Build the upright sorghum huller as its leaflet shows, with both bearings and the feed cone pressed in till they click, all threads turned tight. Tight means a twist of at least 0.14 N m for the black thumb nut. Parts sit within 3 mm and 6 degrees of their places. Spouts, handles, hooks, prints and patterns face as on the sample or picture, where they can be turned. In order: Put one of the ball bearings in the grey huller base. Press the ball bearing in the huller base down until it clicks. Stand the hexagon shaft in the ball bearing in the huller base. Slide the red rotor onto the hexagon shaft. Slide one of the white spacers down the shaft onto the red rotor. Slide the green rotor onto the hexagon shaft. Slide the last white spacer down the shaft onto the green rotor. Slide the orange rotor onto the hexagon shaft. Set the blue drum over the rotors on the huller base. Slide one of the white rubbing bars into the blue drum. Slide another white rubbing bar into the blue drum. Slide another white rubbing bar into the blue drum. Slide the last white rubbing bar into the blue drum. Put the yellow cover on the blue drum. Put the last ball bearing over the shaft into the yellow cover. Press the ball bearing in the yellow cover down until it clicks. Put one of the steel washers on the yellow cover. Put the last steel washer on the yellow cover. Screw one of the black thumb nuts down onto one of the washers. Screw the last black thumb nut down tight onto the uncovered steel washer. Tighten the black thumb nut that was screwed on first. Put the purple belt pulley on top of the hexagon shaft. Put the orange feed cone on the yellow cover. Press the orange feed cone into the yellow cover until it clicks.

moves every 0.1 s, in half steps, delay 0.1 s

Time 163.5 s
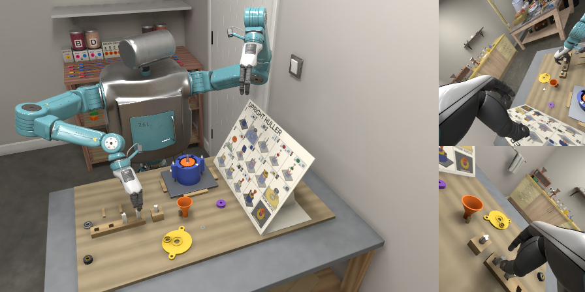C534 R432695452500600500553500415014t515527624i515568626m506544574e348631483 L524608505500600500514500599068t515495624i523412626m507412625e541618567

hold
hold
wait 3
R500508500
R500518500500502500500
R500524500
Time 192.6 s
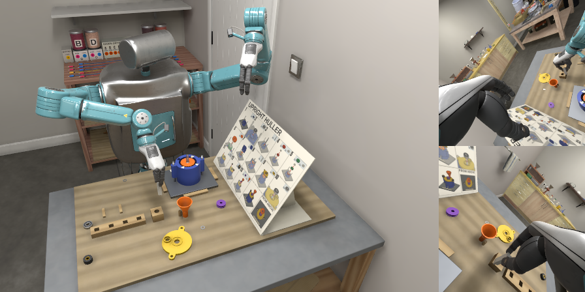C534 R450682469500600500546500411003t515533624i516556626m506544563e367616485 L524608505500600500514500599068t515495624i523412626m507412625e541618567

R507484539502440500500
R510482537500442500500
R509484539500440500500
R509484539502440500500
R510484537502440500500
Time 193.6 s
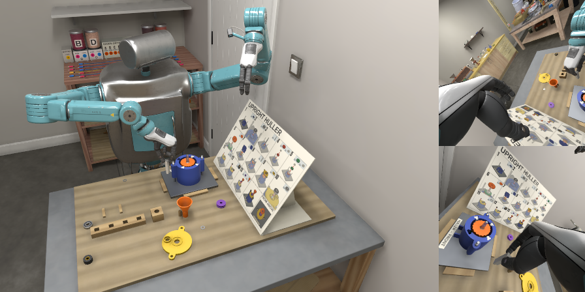C534 R455673489499600500600501499003t515533624i516556626m506544563e360621484 L524608505500600500514500599068t515495624i523412626m507412625e541618567

R509486539500440502500e531524491
R509486539500438500500e539522493
R511488540500438500500
R511488540500440500500
R509490541500440502500
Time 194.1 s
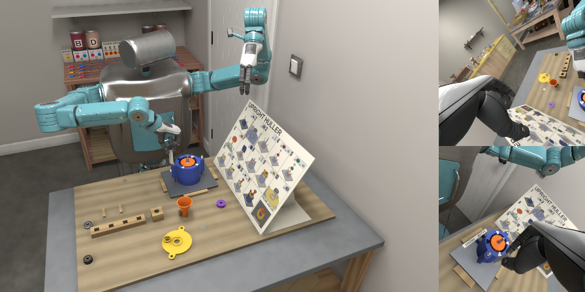C534 R458670500499600499586501551003t515533624i516556626m506544563e368628481 L524608505500600500514500599068t515495624i523412626m507412625e541618567

R509494541500440502500
R511498542500442500500e560510506
R512508544500448500500e553508508
R510520544500458500500
R507530530500476500500
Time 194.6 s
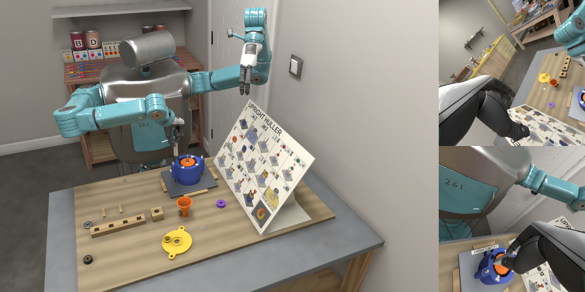C534 R461669511499600499549501587003t515533624i516556626m506544563e383631482 L524608505500600500514500599068t515495624i523412626m507412625e541618567

R503534513
R500528502t502511497i501490497m500501500
R500514500
R500506500
hold
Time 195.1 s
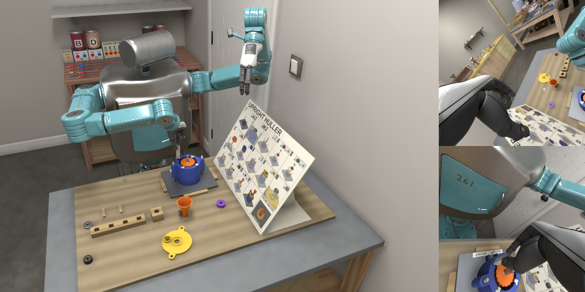C534 R462675515499600499539501592003t516533624i516557626m506545563e386635482 L524608505500600500514500599068t515495624i523412626m507412625e541618567

hold
hold
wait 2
R502504499504498499500
R503506497507498497500
R500506498
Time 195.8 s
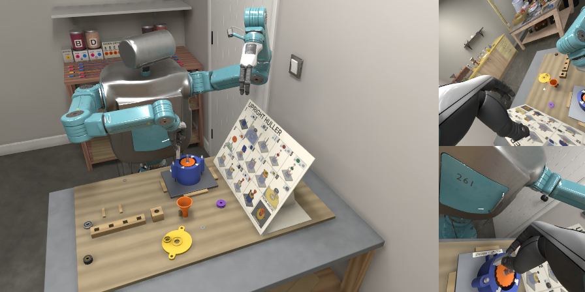C534 R462676515500600500539500592003t516533624i516557626m506545563e386636482 L524608505500600500514500599068t515495624i523412626m507412625e541618567

R500504500
R500506502
R500508500
R500510500
R500510500
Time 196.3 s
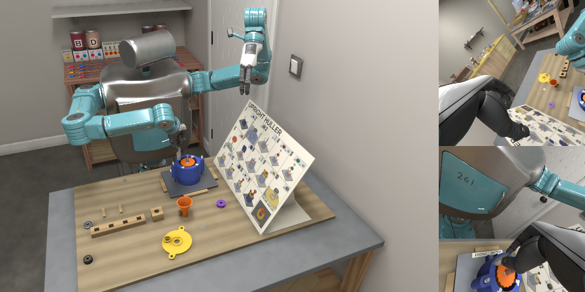C534 R462678515501600502539498592003t516533624i516557626m506545563e386638482 L524608505500600500514500599068t515495624i523412626m507412625e541618567

R500510500
R500510500
R500512500
R500512500
R500512500
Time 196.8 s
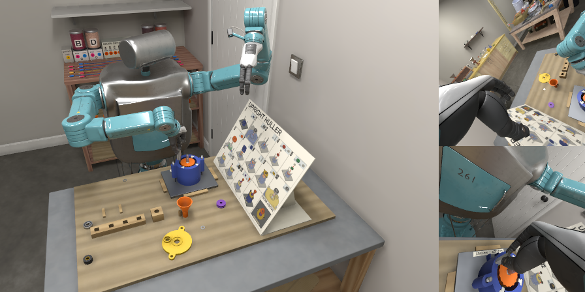C534 R462680514501600502539498592003t516533624i516557626m506545563e386640482 L524608505500600500514500599068t515495624i523412626m507412625e541618567

R500512500e498498500
R500512500
R500510500
R500512500
R500512500
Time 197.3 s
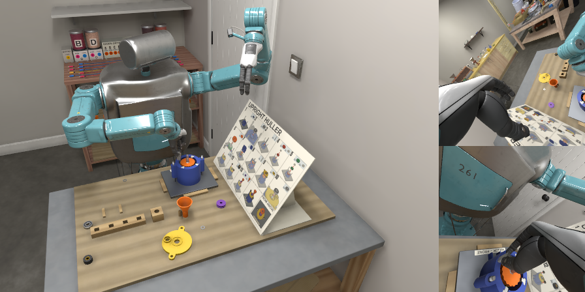C534 R462683515501600502539498592003t516533624i516557626m506545563e386640482 L524608505500600500514500599068t515495624i523412626m507412625e541618567

R500512500
R500512500
R500512500
R500510500
R500508500
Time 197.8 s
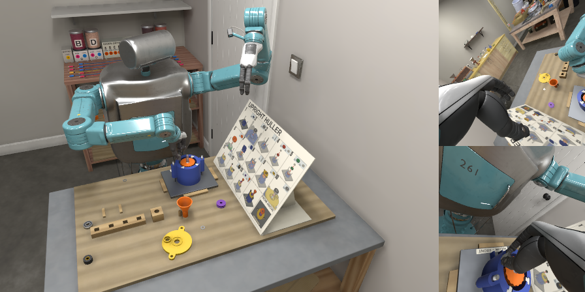C534 R462687515501600502539498592003t516533624i516557626m506545563e386642481 L524608505500600500514500599068t515495624i523412626m507412625e541618567

R500506500
hold
hold
hold
Rt500505498i501494498
Rt500499500i500499500
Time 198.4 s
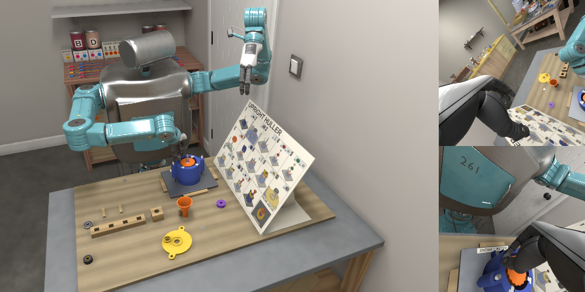C534 R462688514501600502539498592003t516533624i516557626m506545563e385643481 L524608505500600500514500599068t515495624i523412626m507412625e541618567

Ri500501500
Rt500499500i500502500
Rt500498500i500502500
Rt500497500i499503500
Rt500493500i499509499m500498503
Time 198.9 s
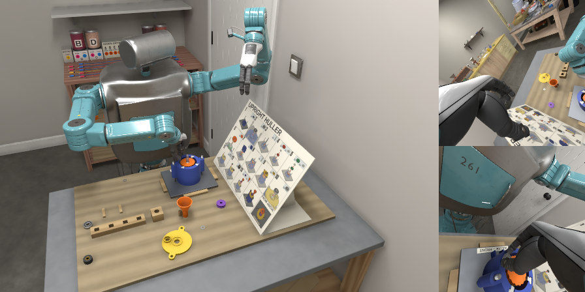C534 R462688514501600502539498592007t516530624i516560626m506545563e385643481 L524608505500600500514500599068t515495624i523412626m507412625e541618567

Rt500495500m500499503
Rt500498500i500506499m500499507
Ri500502500m500501505
Rm500500503
Ri500499500m500500502
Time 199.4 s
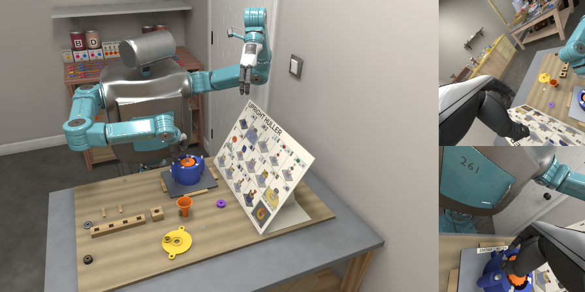C534 R462688514501600502539498592015t516526624i515568625m506544570e386643481 L524608505500600500514500599068t515495624i523412626m507412625e541618567

Rm500500502
Rm500500502
R500496500m500500502
R500490500m500500502
R500478500m500500502
R500466500m500500502
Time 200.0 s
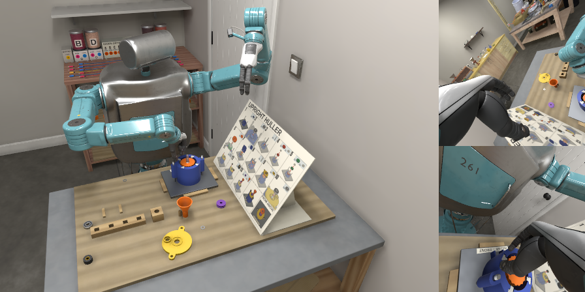C534 R462687514501600502539498592015t516526624i515568625m507544572e386643481 L524608505500600500514500599068t515495624i523412626m507412625e541618567

R500464500
R500472500
R500484500
hold
hold
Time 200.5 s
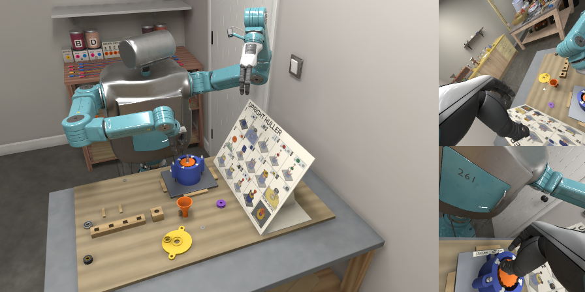C534 R462680515501600502539498592014t516526624i515567625m507543574e386639482 L524608505500600500514500599068t515495624i523412626m507412625e541618567

hold
Rt500499500i500502500
Rt499491502i499511502
Rt499478502i499525502
Rt500469500i500531499
Rt500471497i501526496
hold
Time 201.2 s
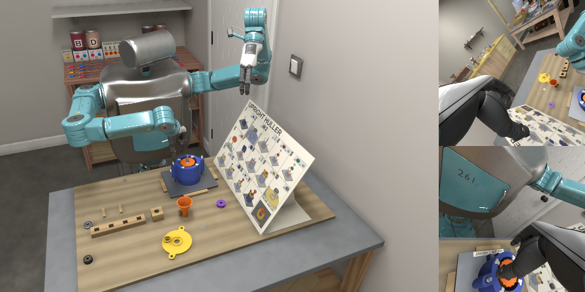C534 R462680515501600502539498592046t515506627i514592627m507544574e386639482 L524608505500600500514500599068t515495624i523412626m507412625e541618567

hold
hold
hold
R501488496500502500500t500509501i500495501
R501476486500506500500t500515501i500489501e496480501
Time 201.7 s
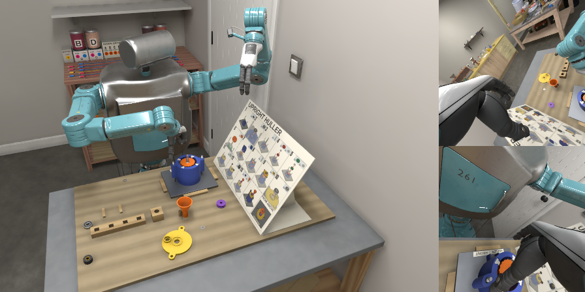C534 R462680514501600502539498592071t515489623i515605624m507544574e386639482 L524608505500600500514500599068t515495624i523412626m507412625e541618567

R502476464500518500500t500514499i500489501
R504488439500534500500t500511494i500488496
R505502427500548500500t500510488i500487488
R505514427498556500500t501511484i501486483
R504520429498560500500t501507495i500497498e458492494
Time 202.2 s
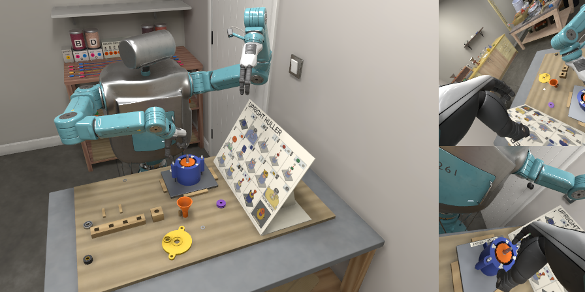C534 R463677502501600502562498578038t515510616i515583617m507544574e381637481 L524608505500600500514500599068t515495624i523412626m507412625e541618567

R504524431500562500500t500505498i500496497m500500498e458490496
R504528431500562500500t500500498i500499497m499500500e464492498
R504530431500560500500t499501498i500497497e469494499
R506528432498560500500t500503498i500498499m500500498
R506530432498560500500t500505499i500496500m501500497
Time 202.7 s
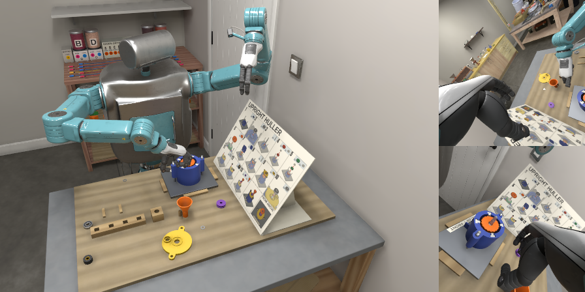C534 R464684483501600501594499534030t516516610i516578611m506543574e371635480 L524608505500600500514500599068t515495624i523412626m507412625e541618567

R505530433498560500500
R504530431500562500500m500500497
R504530431500562500500t500496498i500504497m500500503e509478504
R505530433500562500500t500496500i500504500
R505528433498560500500t500499500i500501500m500500501
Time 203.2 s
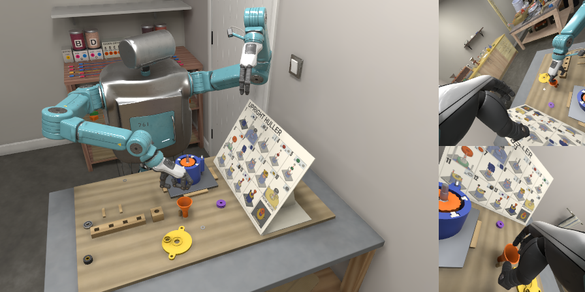C534 R465691465501600500598499479026t516519608i516576609m507543572e370632480 L524608505500600500514500599068t515495624i523412626m507412625e541618567

R505530433498562500500t500498500i500501500m500500501
R506530432500562500500t500501499i500498498m499500500
R506530432500562500500t500498499i500501498m500500502
R506532432500562502500t500499499m500500501e554510506
R506532432500560502500e559512510
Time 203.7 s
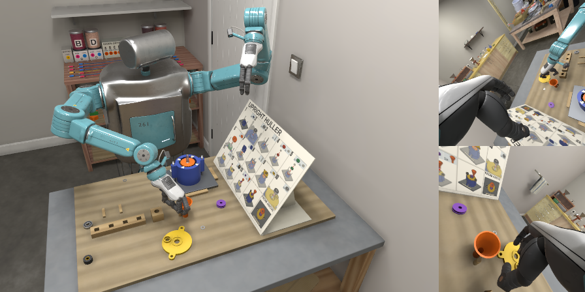C534 R466699447500600500572500431029t516517607i516577608m506543574e378631481 L524608505500600500514500599068t515495624i523412626m507412625e541618567

R506532430500556500500
R504534429498550500500
R503534443498534500500
R503530462500516500500
R502522482500506500500
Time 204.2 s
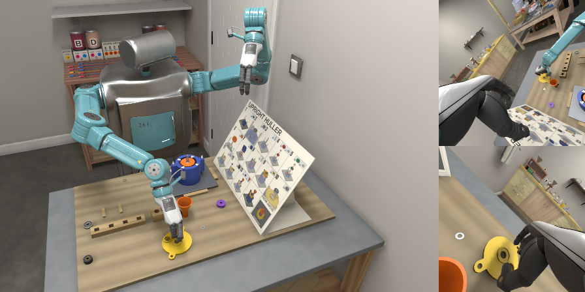C534 R467708431500600500539500408030t516516607i516578608m506543574e393638484 L524608505500600500514500599068t515495624i523412626m507412625e541618567

R501514494
hold
hold
hold
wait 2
R500510500
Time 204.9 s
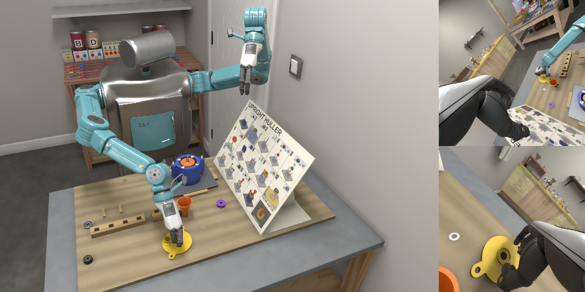C534 R467710429500600500537500407030t516516607i516578608m506543574e395642484 L524608505500600500514500599068t515495624i523412626m507412625e541618567

R502520500
R502524500
R502522499
R500518500
R500512500
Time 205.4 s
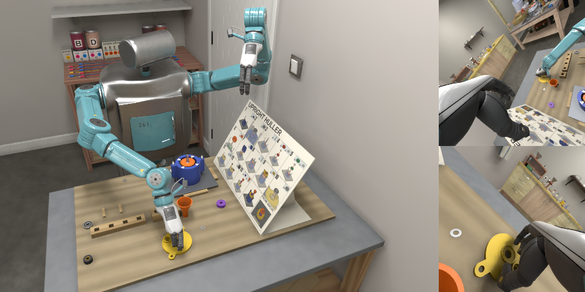C534 R467715429500600500537500407030t516516607i516578608m506543574e396645485 L524608505500600500514500599068t515495624i523412626m507412625e541618567

hold
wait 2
Rt501505500i501495500
hold
Ri501495500
Rt500503499i500495500
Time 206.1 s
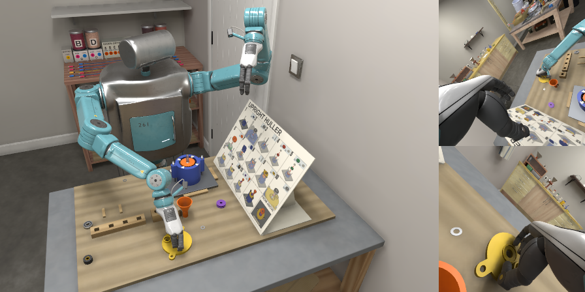C534 R467716429500600500537500407024t516520607i517574607m506543574e396645485 L524608505500600500514500599068t515495624i523412626m507412625e541618567

Ri500495500
Rt500502500i500495500
Rt500498500i500500501
R500502500t500501499i500498499m500500499
Rt500502499m500500497
Rt500504500i500496499
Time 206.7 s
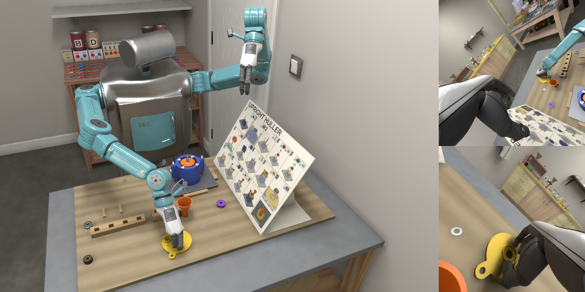C534 R467716429500600500537500407021t516521606i517569607m506543574e396645485 L524608505500600500514500599068t515495624i523412626m507412625e541618567

Rt500503500m500500497
Rm500500497
Ri501495499
hold
hold
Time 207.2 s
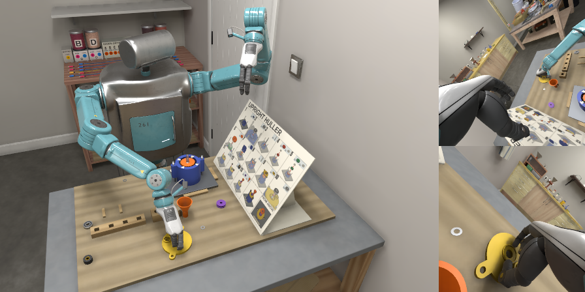C534 R467716429500600500537500407020t516522607i517570608m506543569e396645485 L524608505500600500514500599068t515495624i523412626m507412625e541618567

R500490500
R500476500500498500500
R501448502500492500500
R500428510500482500500t500503498m500501498
R500418518500466500500t501504498i501494498
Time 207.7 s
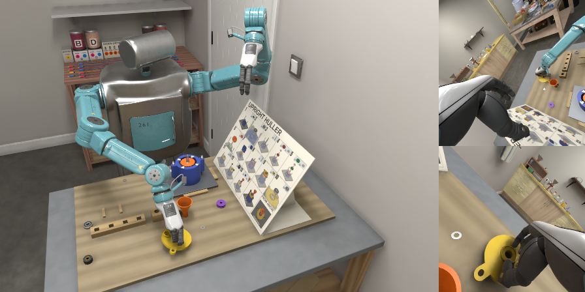C534 R467708430500600500541500409020t516522607i517569608m506543569e395643484 L524608505500600500514500599068t515495624i523412626m507412625e541618567

R502420527500450500500t501506498i501492497m500500497e453456491
R503426540500444500500
R503432550500442500500t500507498i501491497m500500497
R502444560502442500500
R503454568502442500500
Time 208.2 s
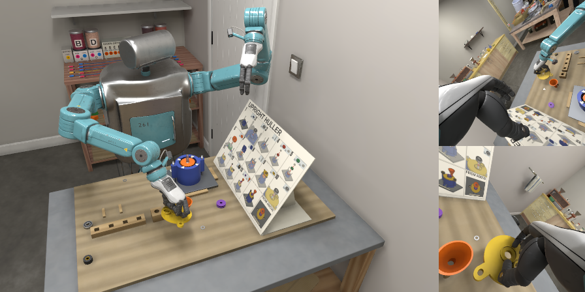C534 R468689439500600499577499436020t517522607i517569608m506544565e383633482 L524608505500600500514500599068t515495624i523412626m507412625e541618567

R503466575502440500500
R504476579502440500500e478502497
R504484581502442500500m500501499e488504497
R503488583500442500500
R503490583500442500500
